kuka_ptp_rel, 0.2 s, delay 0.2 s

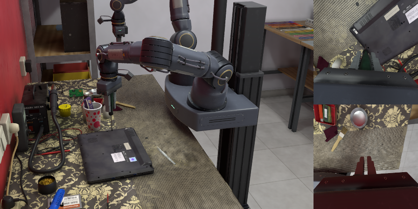R joints 0 3 -23 111 -20 60 -13, 341 -378 233, 0 0 -100, 0 -100 0, 8. L joints 23 59 61 103 -70 77 -153, 446 89 127, 0 0 -100, 64 77 0, 26. Torso joints 497. Base. Camera 588 1452 747, -22 -89 -41, -97 23 1

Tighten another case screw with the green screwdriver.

R: PTP_REL {A1 0.01, A2 -0.07, A3 -0.01, A4 0.06, A5 -0.02, A6 -0.02, A7 -0.02}
R: GRIP(8.8)
L: PTP_REL {A1 -0.12, A2 -0.79, A3 0.19, A4 0.05, A5 0.76, A6 0.32, A7 1.51}
L: GRIP(0.0)
